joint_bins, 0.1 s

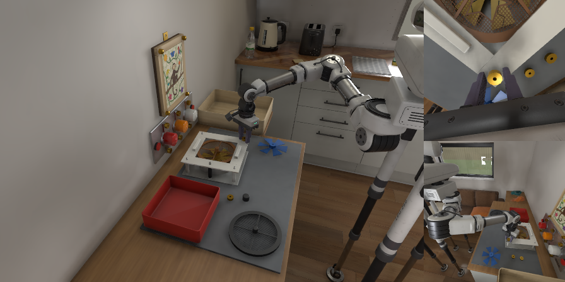R joints 66 108 -98 108 -75 78 159, 709 -103 99, 0 -1 -100, 86 -50 0, 30. Torso joints 583. Base. Camera 487 916 798, 29 -77 -57, -94 -34 0

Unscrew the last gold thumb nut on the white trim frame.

128 128 128 128 128 128 128 0 128 128 128 128
